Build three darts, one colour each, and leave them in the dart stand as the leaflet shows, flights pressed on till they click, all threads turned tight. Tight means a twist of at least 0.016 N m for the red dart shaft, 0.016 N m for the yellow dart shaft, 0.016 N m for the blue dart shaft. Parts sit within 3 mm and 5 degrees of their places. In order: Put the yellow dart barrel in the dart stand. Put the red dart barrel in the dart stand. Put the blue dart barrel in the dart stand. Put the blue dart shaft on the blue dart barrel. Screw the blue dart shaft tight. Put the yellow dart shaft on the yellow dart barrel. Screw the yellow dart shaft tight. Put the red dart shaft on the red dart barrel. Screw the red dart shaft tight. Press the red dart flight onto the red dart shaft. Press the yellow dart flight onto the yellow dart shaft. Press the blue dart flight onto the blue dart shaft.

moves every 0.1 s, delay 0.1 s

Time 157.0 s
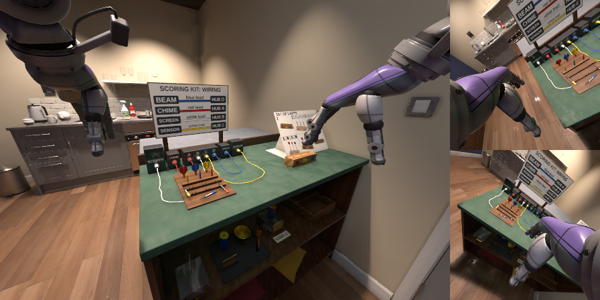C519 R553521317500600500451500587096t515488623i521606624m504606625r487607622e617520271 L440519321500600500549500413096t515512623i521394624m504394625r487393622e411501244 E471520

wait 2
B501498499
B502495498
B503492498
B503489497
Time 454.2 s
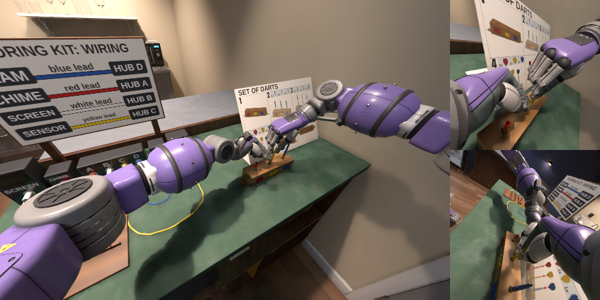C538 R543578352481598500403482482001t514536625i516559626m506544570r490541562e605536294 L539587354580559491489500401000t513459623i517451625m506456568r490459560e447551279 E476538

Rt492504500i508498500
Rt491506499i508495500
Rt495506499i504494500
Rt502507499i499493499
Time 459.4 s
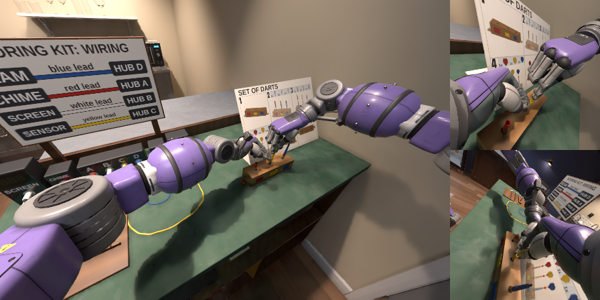C538 R543578353481598500403482482000t510541625i518554626m506544570r490541562e605536294 L539587354581559491489500401000t513459623i517451625m506456568r490459560e447551279 E476538

hold
Rt508510497
Rt504498500i499504500
Rt504495500i499507500
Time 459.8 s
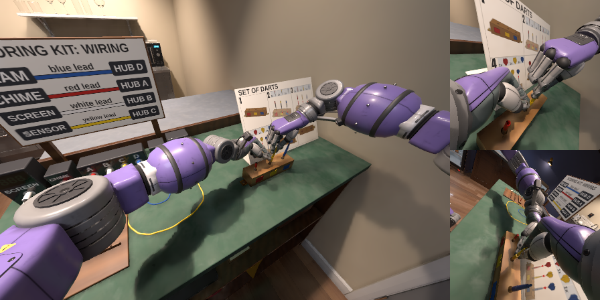C538 R543578353481598500403482482000t511540625i516554626m506544570r490541562e605536294 L539587354581559491489500401000t513459624i517451625m506456568r490459560e447551279 E476538

Rt503495500i500506500
Rt499498500i504503501
Rt493503500i507499501
Rt491506500i508495500
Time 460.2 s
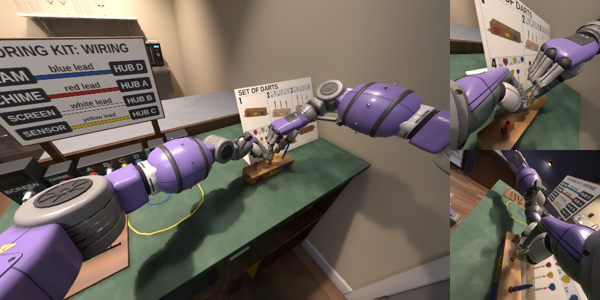C538 R543578352481598500403482482002t513535625i518561626m506544570r490541562e605536294 L539587354581559491489500401000t513458623i517451625m506456568r490459560e447551279 E476538

Rt494507499i505494499
Rt501507499i501494499
Rt507508499i497492498
Rt509508499i496491498
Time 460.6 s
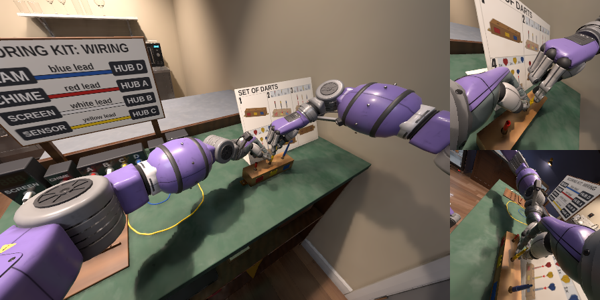C538 R543578352481598500403482482000t506543624i524554626m506544570r490541562e605536294 L539587354581559491489500401000t513459623i517451625m506456568r490459560e447551279 E476538

Rt509505500i497496499
hold
Rt508505499i498496498
Rt509507498i498495498
